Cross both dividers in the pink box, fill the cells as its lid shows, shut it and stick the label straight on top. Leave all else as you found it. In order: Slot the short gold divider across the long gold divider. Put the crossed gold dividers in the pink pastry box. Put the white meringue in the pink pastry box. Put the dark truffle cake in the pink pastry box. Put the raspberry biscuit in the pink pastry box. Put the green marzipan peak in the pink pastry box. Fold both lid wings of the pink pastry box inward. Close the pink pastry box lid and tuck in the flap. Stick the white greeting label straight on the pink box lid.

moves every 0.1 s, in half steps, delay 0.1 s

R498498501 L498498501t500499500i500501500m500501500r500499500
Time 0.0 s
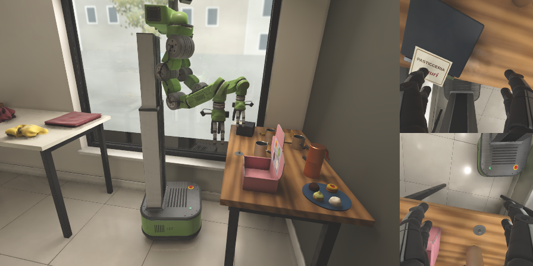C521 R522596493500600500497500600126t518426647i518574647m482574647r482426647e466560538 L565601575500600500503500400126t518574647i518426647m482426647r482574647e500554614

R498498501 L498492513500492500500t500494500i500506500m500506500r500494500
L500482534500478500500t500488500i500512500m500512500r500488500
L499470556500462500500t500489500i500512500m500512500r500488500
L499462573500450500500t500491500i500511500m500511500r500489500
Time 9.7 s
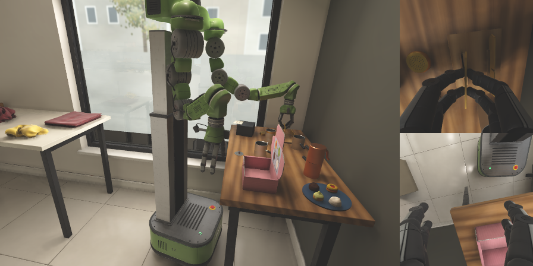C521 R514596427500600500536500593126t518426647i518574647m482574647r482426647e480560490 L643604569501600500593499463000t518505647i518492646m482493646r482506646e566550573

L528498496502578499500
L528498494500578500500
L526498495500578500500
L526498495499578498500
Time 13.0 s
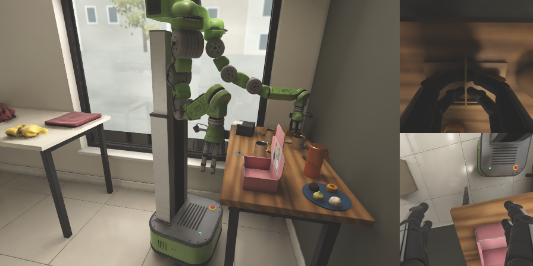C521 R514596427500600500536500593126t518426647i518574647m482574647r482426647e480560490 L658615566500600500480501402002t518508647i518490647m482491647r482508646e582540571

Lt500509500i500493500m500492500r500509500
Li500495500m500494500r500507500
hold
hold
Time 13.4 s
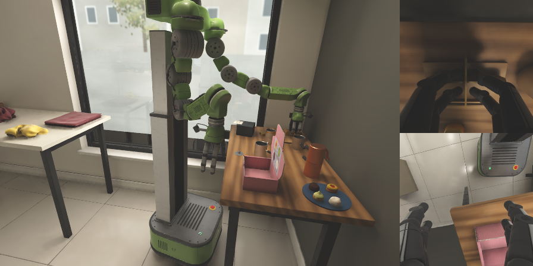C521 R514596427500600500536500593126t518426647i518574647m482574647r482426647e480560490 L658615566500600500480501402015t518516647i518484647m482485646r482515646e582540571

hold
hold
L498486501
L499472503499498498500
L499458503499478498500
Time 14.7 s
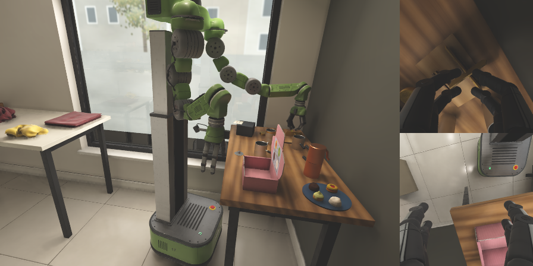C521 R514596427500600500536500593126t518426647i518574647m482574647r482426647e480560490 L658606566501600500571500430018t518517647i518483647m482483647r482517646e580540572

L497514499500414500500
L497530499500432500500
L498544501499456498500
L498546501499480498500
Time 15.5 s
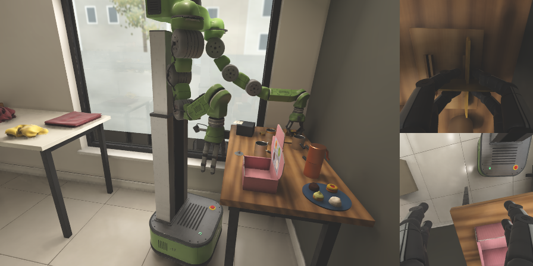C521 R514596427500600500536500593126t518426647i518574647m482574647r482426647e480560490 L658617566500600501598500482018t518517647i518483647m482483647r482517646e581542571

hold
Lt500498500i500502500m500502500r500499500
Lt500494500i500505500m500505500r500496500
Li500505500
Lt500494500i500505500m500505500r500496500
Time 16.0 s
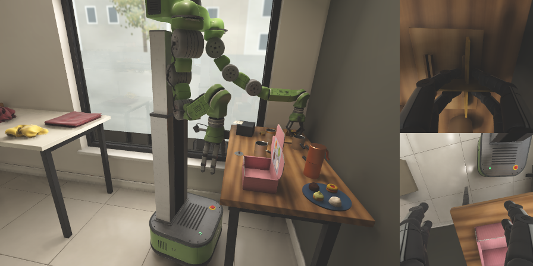C521 R514596427500600500536500593126t518426647i518574647m482574647r482426647e480560490 L658617566501600501598499482014t518515647i518485647m482485647r482516646e581542571

Lt500494500i500505500m500505500r500496500
Lt500494500i500505500m500505500r500496500
Lt500495500i500505500m500505500r500496501
Lt500499500i500501500m500503500r500496501
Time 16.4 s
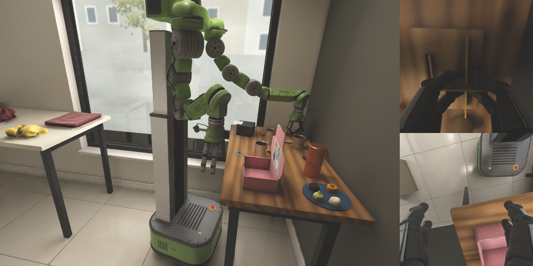C521 R514596427500600500536500593126t518426647i518574647m482574647r482426647e480560490 L658617566501600501598499482001t518508647i518490647m482491647r482511646e581542571

Lt500500499m500500499r500495500
Lt500495498i500505498m500504498r500497498
Lt500490496i500512495m500511495r500492495
Lt500487495i500518492m500517493r500487493
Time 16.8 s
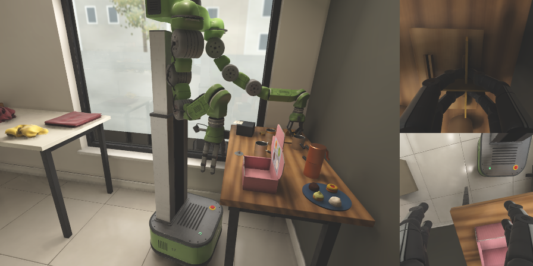C521 R514596427500600500536500593126t518426647i518574647m482574647r482426647e480560490 L658617566501600501598499482001t518507647i518491647m482491647r482508647e581542571

Lt500487494i500519491m500519492r500485493
Lm500518492
hold
hold
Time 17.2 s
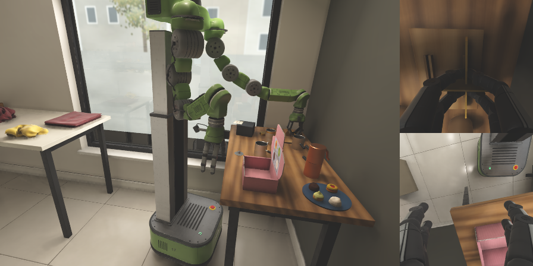C521 R514596427500600500536500593126t518426647i518574647m482574647r482426647e480560490 L658617566501600501598499482000t518506647i518492647m482493647r482507646e581542571

L498484501
L496466499
L483446494
L465434487
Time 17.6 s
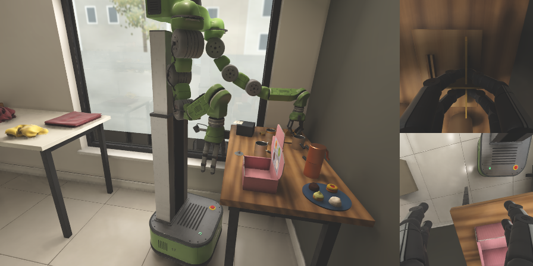C521 R514596427500600500536500593126t518426647i518574647m482574647r482426647e480560490 L658614566501600500598499482000t518506647i518492647m482493647r482507646e581542571

L440426475
L421422463
L407424455
L405426449
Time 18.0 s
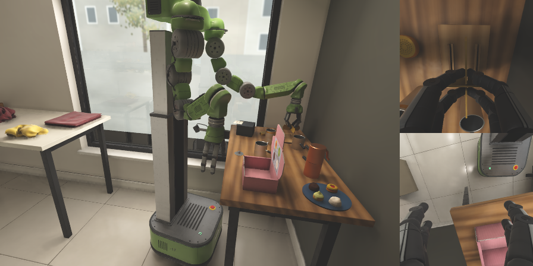C521 R514596427500600500536500593126t518426647i518574647m482574647r482426647e480560490 L648600562502600500598498482000t518506647i518492647m482493647r482507646e570547570

L404434446
L405440439499502503500
L403450433
L401458427
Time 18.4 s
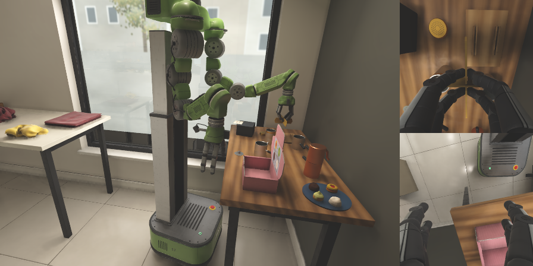C521 R514596427500600500536500593126t518426647i518574647m482574647r482426647e480560490 L628586551502600500598498482000t518506647i518492647m482493647r482507646e556548567

L402472423
L402482418499500504500
L403494414
L405504413
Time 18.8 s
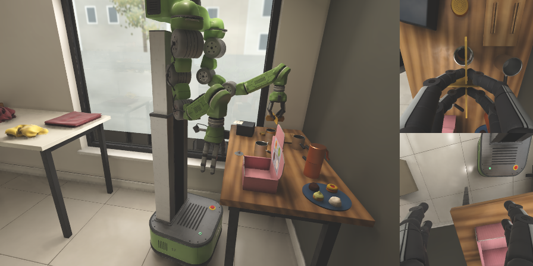C521 R514596427500600500536500593126t518426647i518574647m482574647r482426647e480560490 L608579535502600500598498482000t518506647i518492647m482493647r482507646e543545565

L405510413
L407512413
L410514409
L413514406
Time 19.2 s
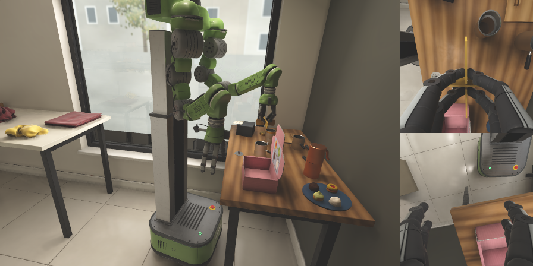C521 R514596427500600500536500593126t518426647i518574647m482574647r482426647e480560490 L589580517501600500598499482000t518506647i518492647m482493647r482507646e534546564

L421516401
L429518394
L440522388
L449526384
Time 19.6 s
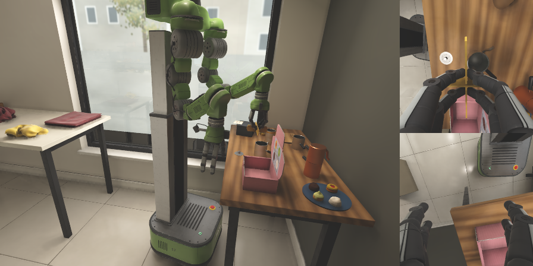C521 R514596427500600500536500593126t518426647i518574647m482574647r482426647e480560490 L573584497501600501598499482000t518506647i518492647m482493647r482507646e533549556

L460532383498502501500
L466534383
L474536386
L478536393i500519491m500516492r500486494
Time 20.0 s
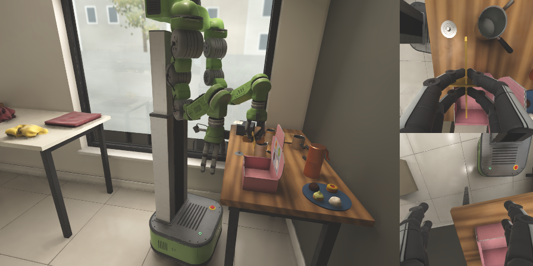C521 R514596427500600500536500593126t518426647i518574647m482574647r482426647e480560490 L564590473500600501598500481000t518506647i518492647m482493647r482507646e535552540

L483530413
L487522435
L494512466
hold
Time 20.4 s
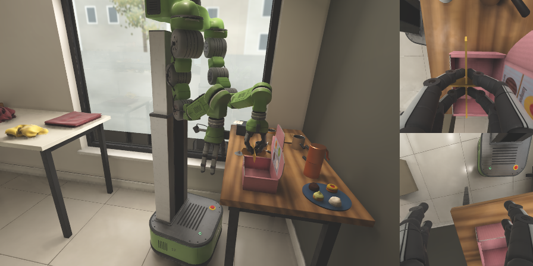C521 R514596426500600500536500593126t518426647i518574647m482574647r482426647e480560490 L561597455500600501598500481000t518506647i518492647m482493647r482507646e536550526

hold
hold
hold
L498500501
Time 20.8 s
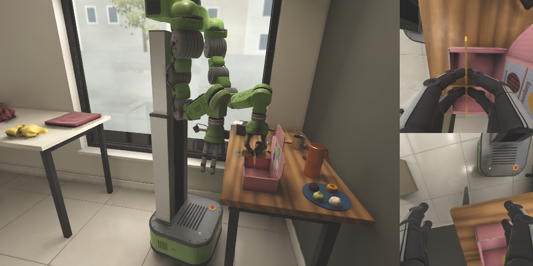C521 R514596427500600500536500593126t518426647i518574647m482574647r482426647e480560490 L561597453500600500598500481000t518506647i518492647m482493647r482507646e536549525

L502502489
L512508470498502501500
L520514456
L521524452500504500500
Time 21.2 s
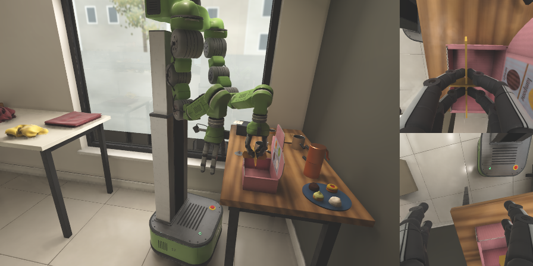C521 R514596427500600500536500593126t518426647i518574647m482574647r482426647e480560490 L562598450500600500598500480000t518506647i518492647m482493647r482507646e537548522

L516534462
L508548480
L501558497
L497558503
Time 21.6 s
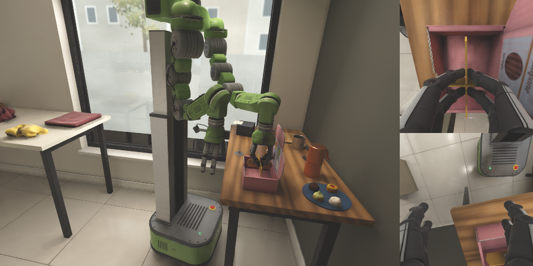C521 R514596426500600500536500593126t518426647i518574647m482574647r482426647e480560490 L565606442500600501598500479000t518506647i518492647m482493647r482507646e540542515

L497550503
L499534503
L501524502498500501500
L501518502
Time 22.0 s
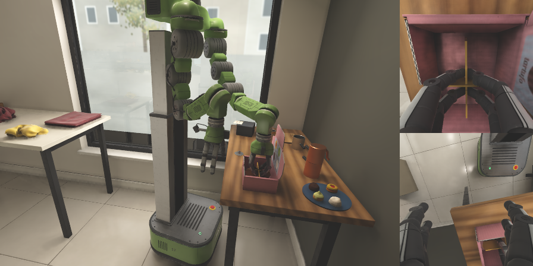C521 R514596427500600500536500593126t518426647i518574647m482574647r482426647e480560490 L565616442500600500598500479000t518506647i518492647m482493647r482507646e540541514

L499512503
hold
hold
hold
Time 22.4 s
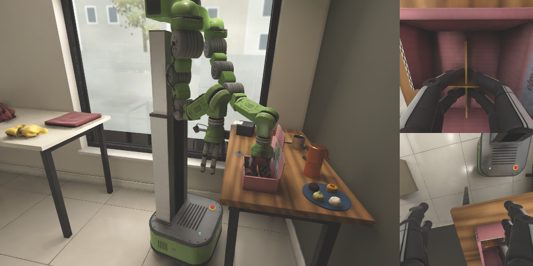C521 R514596427500600500536500593126t518426647i518574647m482574647r482426647e480560490 L565619442500600500598500479000t518506647i518492647m482493647r482507646e541541514

hold
Lt500493497i500510496m500508496r500493497
Lt500501500i500501500m500501500r500499500
Li500499500m500499500r500501500
Lt500502500i500498500m500499500r500502500
Lt500502500m500498500r500502500
Lt500502500i500497500m500497500r500503500
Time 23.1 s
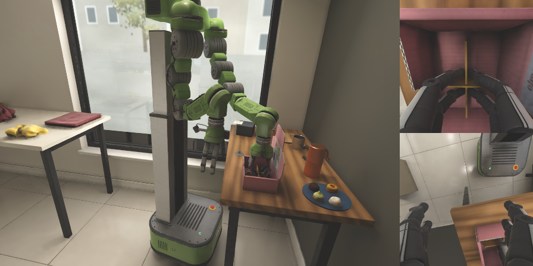C521 R514596427500600500536500593126t518426647i518574647m482574647r482426647e480560490 L565619442500600500598500479001t518508647i518491647m482492647r482509647e541541514

Lt500507500i500494500m500493500r500507500
Lr500505500
Lt500504499i500497499m500496500r500503500
hold
